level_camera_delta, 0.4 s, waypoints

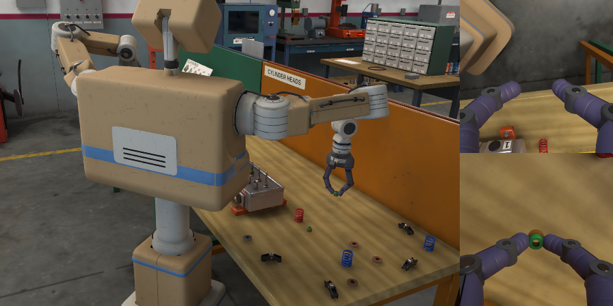R 381 647 1305, 1 100 0, -82 0 57, 11, tips 0 -14 146, 0 13 146. L -357 519 1548, 0 100 0, -34 0 94, 30, tips 0 23 146, 0 -23 147. Base. Camera 750, 1 37 93, 100 -3 0

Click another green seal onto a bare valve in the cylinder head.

R369448551500500501489t500506498i500491496 L499500500500500500501i500500500 B500500500
